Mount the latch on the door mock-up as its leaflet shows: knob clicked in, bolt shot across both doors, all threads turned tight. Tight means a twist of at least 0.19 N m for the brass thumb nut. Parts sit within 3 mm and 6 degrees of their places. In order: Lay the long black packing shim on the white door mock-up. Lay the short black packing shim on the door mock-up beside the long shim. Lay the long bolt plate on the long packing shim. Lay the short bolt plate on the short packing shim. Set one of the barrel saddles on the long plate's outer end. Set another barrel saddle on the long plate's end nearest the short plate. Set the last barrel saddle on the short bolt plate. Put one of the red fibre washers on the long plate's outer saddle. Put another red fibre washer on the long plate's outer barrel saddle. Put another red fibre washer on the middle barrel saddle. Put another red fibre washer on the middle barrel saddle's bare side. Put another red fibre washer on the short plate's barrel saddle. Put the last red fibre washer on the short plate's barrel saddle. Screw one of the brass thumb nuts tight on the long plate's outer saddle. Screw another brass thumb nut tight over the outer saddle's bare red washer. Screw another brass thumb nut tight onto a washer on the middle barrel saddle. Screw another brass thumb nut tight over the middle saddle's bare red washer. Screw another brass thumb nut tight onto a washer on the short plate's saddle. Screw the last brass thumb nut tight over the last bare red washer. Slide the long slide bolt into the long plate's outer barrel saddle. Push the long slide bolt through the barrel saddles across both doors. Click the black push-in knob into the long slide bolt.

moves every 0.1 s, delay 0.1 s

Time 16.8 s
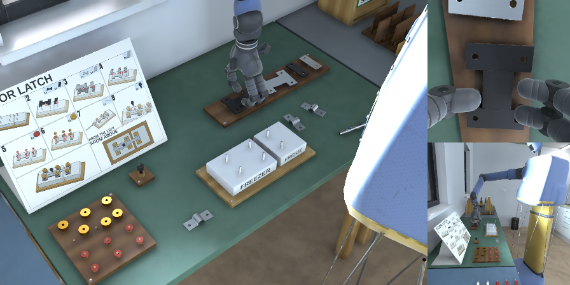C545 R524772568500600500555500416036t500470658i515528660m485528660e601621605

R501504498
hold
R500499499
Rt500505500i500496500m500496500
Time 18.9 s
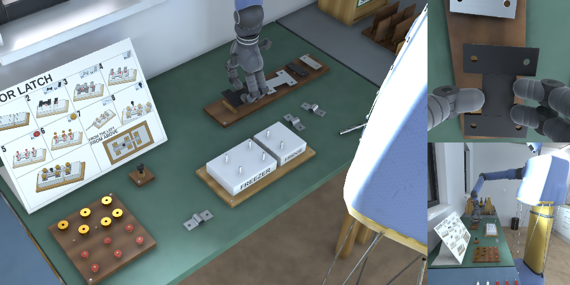C545 R524762563499600500555501417028t500473659i515524661m485524661e602615606

R498480447500498499500
R498488445500498499500
R499494444500498499500e465505492
R499496443499498500500e464506490
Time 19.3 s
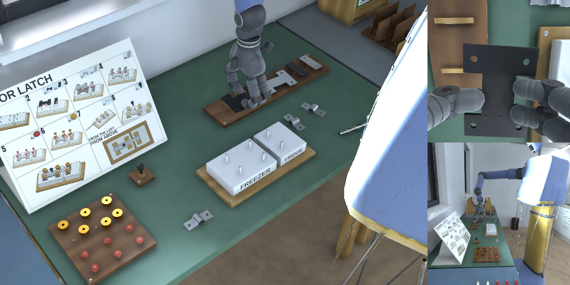C545 R523755542500600500557501418028t500473659i515524661m485524661e590615604

R499498443499498500500
R499500443500498499500
R499502445500498499500
R498504450499498500500e462513483
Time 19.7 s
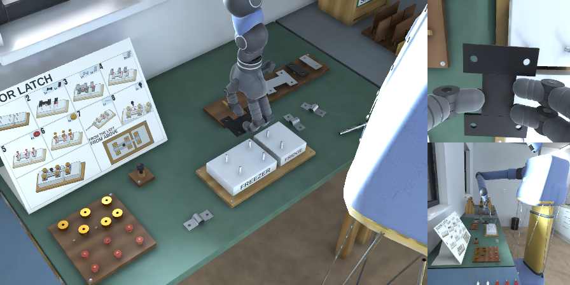C545 R522755518500600500560500420028t500473659i515524661m485524661e571620597

R500506458499498500500
R499507467
R500508479500499500500
R500509489
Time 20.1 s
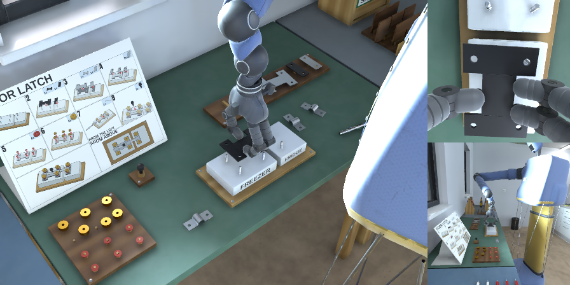C545 R522758502500600500561500421028t500473659i515524661m485524661e559625591

R500505496
R500501498
hold
hold
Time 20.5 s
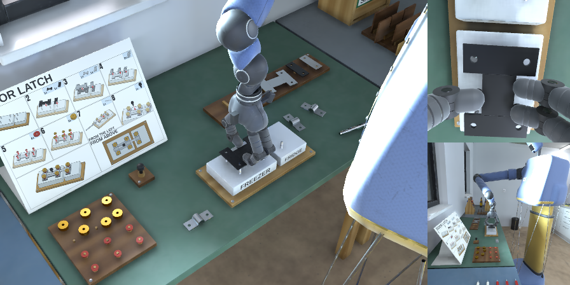C545 R522760501500600500562500421028t500473659i515524661m485524661e558627590

R501499499
R501500500500499500500
R502502500
R501504500
R501505499
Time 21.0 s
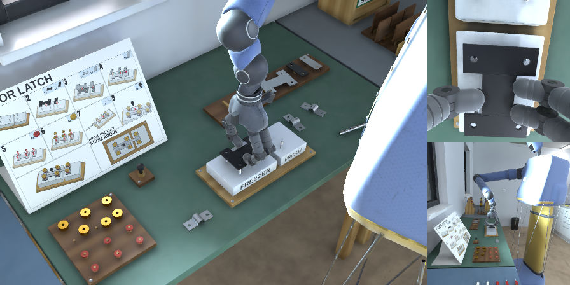C545 R522761501500600500562500422028t500473659i515524661m485524661e559627590

R501504499
R501504498
R500504498
R500505498
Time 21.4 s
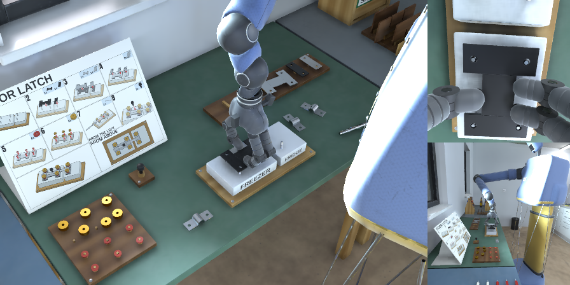C545 R522763501500600500562500422028t500473659i515524660m485524661e559629590

R500504499
R500504499
R500504499
R500504499
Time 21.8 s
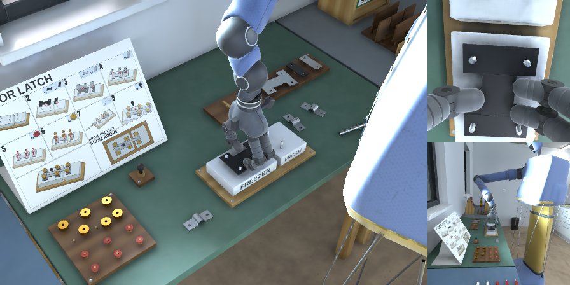C545 R522766501500600500562500422028t500473659i515524661m485524661e559631590

R501504498
R501503498
hold
hold
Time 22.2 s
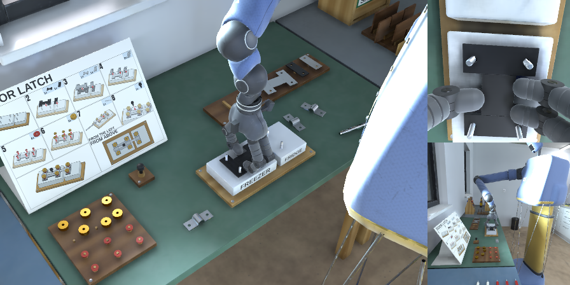C545 R522768501500600500562500422028t500473659i515524661m485524661e559632590

hold
R500499499t500505497i500496498m500496498
Rt500501500i500499500m500499500
Rt500498500i500502500m500502500
Rt500497500i500503500m500503500
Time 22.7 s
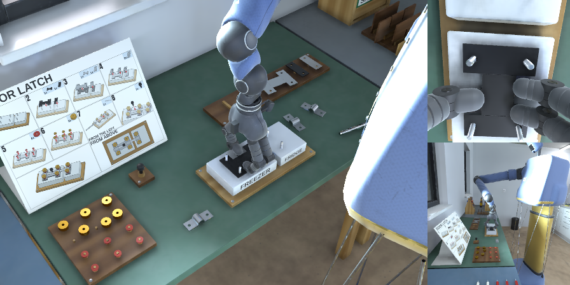C545 R522768501500600500562500422028t500473659i515524661m485524661e559632590

Rt500496500i500504500m500504500
Rt500498500
hold
Rt500501500
hold
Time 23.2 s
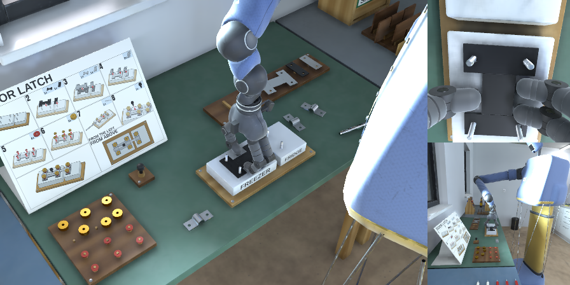C545 R522768501500600500562500422034t500471659i515528661m485527660e560632590

Rm500500499
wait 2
R501490498
R501481500i500499499e502486503
R503472506501501500500t500503499i500497499m500498500e508478509
R507470516501502500500t500502499i500498499e520475515
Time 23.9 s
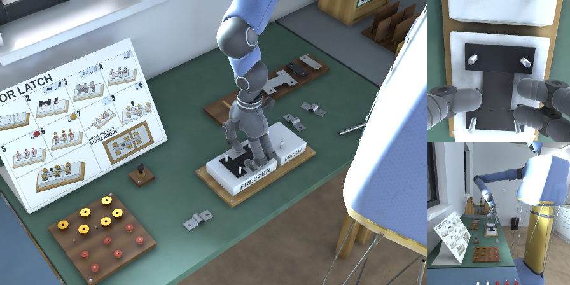C545 R522763502500600500562500422034t500471659i515527660m485527660e560627591

R515476530500506500500t500503498i500497499m500498499e541477523
R520485544500512500500t500499500i500500501m500500501
R524492551500517500500t500502499i500498499m500498499
R524496551500520499500t500500501i500501501m500500501
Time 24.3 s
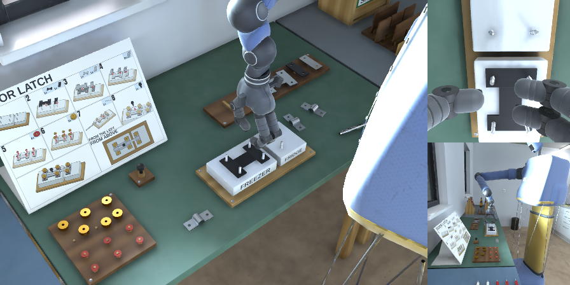C545 R529754517499600500552500415030t500473658i515525660m485526660e581619601

R523498551500521499500e564490517
R522498551501522500500t500499501e562489513
R522498550501522500500e562491510
R523498550500522500500e564494507
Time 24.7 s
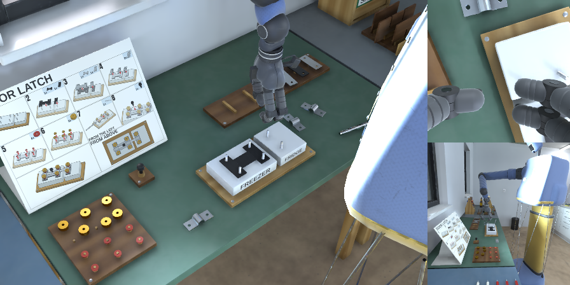C545 R538754539500600500523500403030t500473659i515526660m485526660e607615607

R524499551500522500500e562495504
R524499551501522500500e556495501
R523498551501522500500e551493499
R522498550501521500500
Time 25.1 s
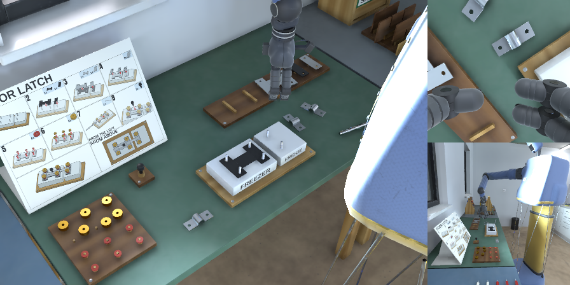C545 R548754560500600500491500400030t500473659i515526660m485526660e631612607

R523499551500522500500
R523500551500522500500
R523503550501522500500
R522506549501522500500e528498495
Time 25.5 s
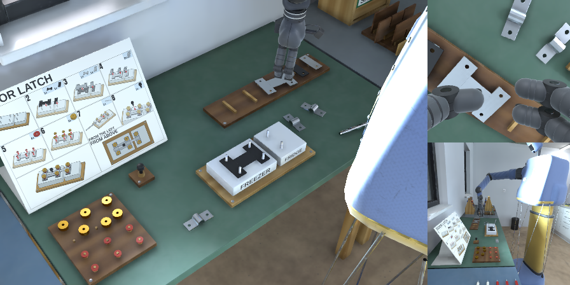C545 R558754582500600499460499408030t500473659i515526660m485526660e649612605

R521512546501521500500
R518516541501521500500
R515521529501520499500
R509522519501518500500
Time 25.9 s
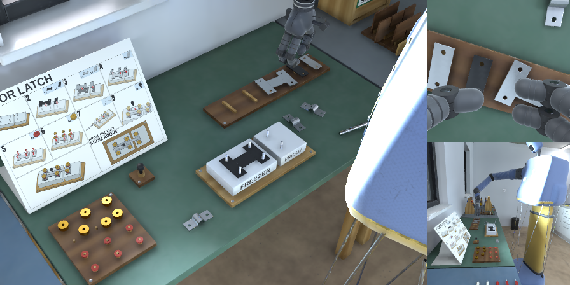C545 R566760601500600500433500425030t500473659i515526660m485526660e655613604

R504519509501513500500
R502513503500507500500
R501506499500503500500
R501501498
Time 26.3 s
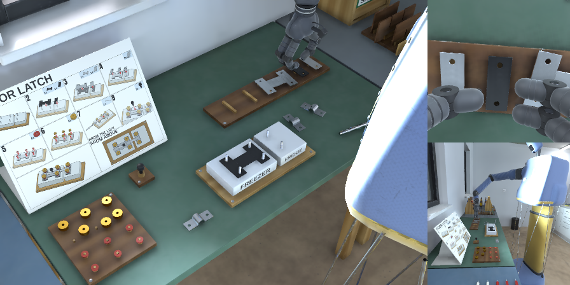C545 R568768606500600499422500437030t500473659i515526660m485526660e654615604

R500499498501500501500
hold
hold
R500501498
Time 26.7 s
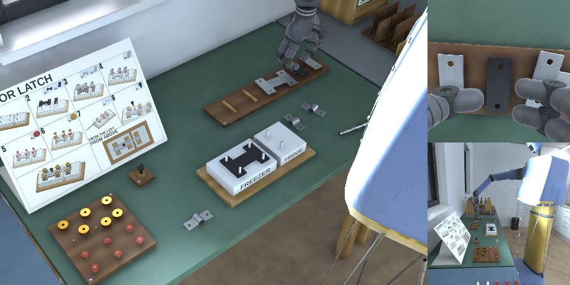C545 R568769605500600500422500437030t500473659i515526660m485526660e654615604

R501504498
R501507498
R501508498
R500508499e492502501
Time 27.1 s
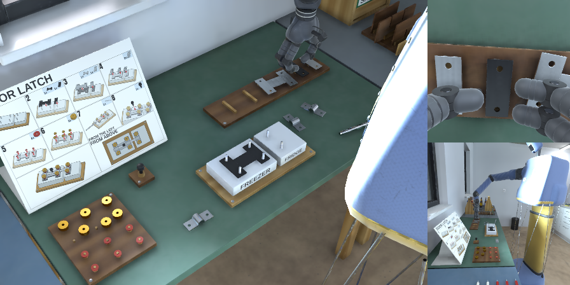C545 R568771605500600500422500437030t500473659i515526660m485526660e653617604

R500506499
R500503498
R501502498
hold
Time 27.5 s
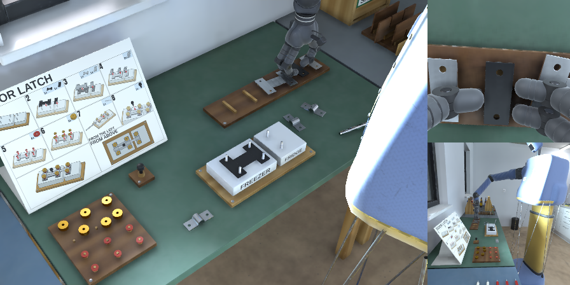C545 R568774605500600500422500437030t500473659i515526660m485526660e651617604

hold
R500498499t500505500i500495500m500495500
hold
Rt500505500i500494500m500495500
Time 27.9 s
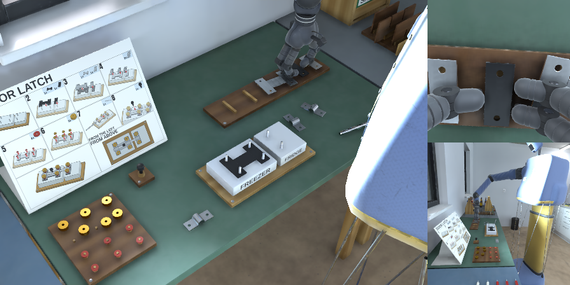C545 R568775605500600500422500437024t500476659i515523661m485523660e651617604

Rt500503500i500494500m500495500
Rt500500499i500498499m500499499
Rt500503497i500497498m500497498
Rt500506496i500495497m500495497
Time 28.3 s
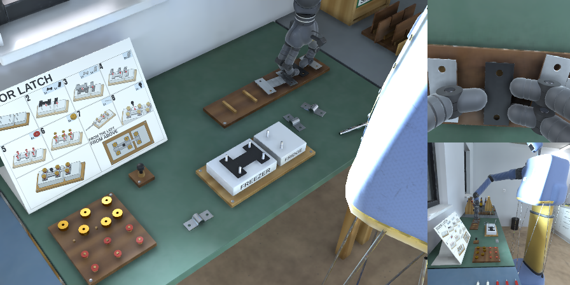C545 R568774605500600500422500437022t500476659i515521660m485521660e651617604

Rt500507496
Rt500508496i500494498m500494498
hold
hold
